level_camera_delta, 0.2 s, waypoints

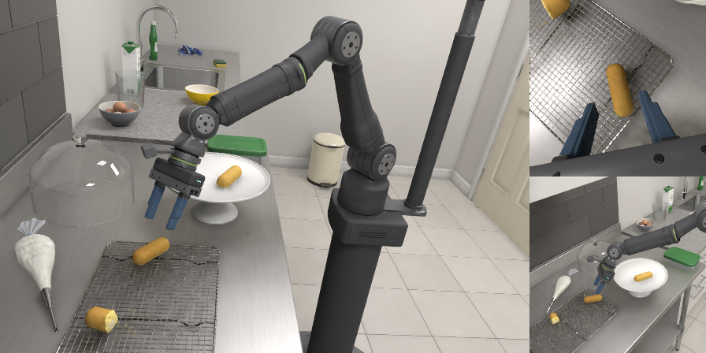R -167 512 787, -27 87 -40, -83 0 56, 53. Camera 613, 5 44 90, 99 -11 0

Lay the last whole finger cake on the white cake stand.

R500501500500500500494
